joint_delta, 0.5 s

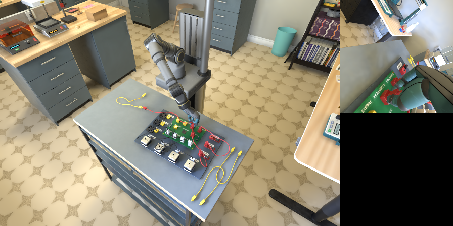R joints 5 46 59 95 -17 31 -54, 399 378 900, 16 3 -99, -16 99 0, 1, tips 12 31 104, 13 51 106, 6 38 52. Torso joints 507. Base. Camera 1003 756 1758, -51 -45 -73, -62 78 -5

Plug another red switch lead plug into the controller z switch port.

R493514492495492501489499t506533482i508466480m500500500 B500500500
